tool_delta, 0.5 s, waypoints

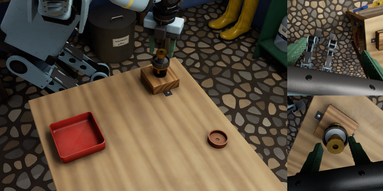R 69 648 823, -1 100 0, 95 1 -32, 52. L 94 519 1096, 0 100 0, -4 0 -100, 110. Camera 782, 1 72 70, 100 -2 0

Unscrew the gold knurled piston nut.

R500500501500500500460 L500500500
